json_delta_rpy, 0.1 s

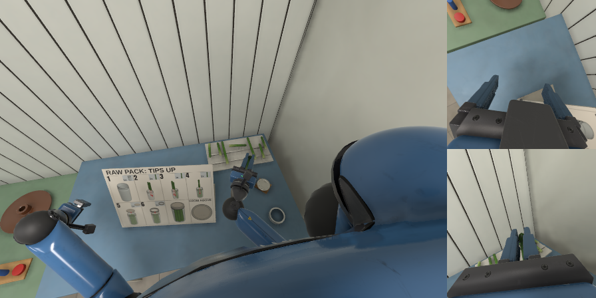R 412 -291 238, 72 -70 -1, -70 -72 0, 13. L 471 390 188, 45 20 -87, 64 -75 16, 94. Base. Camera 97 -30 830, 54 -24 -80, -41 -91 0

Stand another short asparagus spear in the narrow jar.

{"right": {"position": {"x": 0.9, "y": -0.1, "z": -12.8}, "grip": 0.10}}
